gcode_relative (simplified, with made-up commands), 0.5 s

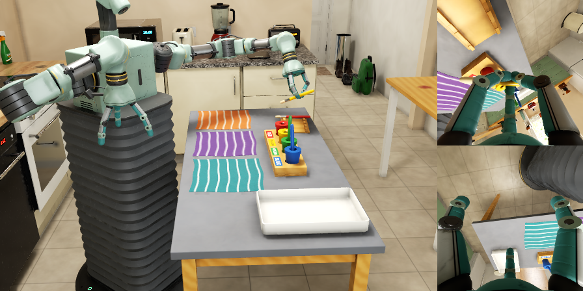R 342 -248 252, 0 0 -100, 0 100 0, 142, tips 0 -82 147, 71 41 147, -71 41 147. L 501 568 172, 45 -26 -85, 75 63 21, 7, tips 0 9 145, 7 -1 145, -16 -10 147. Base. Camera 1314 -1033 739, -56 72 -41, 80 60 -3

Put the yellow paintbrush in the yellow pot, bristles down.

T2 G91 G1 X11.6 Y-36.3 Z12.9 A-2.8 B-14.8 C-11.6 S0.0
T2 M100 (index) 0.0 -1.1 0.0
T2 M100 (middle) -0.5 1.3 0.9
